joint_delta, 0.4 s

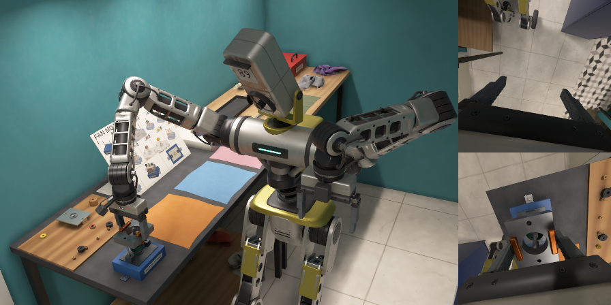R joints -38 134 19 107 -61 58 28, 413 -321 128, -2 0 -100, 5 -100 0, 78. L joints -16 134 36 107 134 -89 37, 364 269 335, 0 0 -100, 0 100 0, 110. Torso joints 428. Base. Camera 1169 538 970, -74 -48 -47, -51 86 -7

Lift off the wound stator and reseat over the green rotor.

R481504497502490479508490 L501499500501500500500500 B500500500
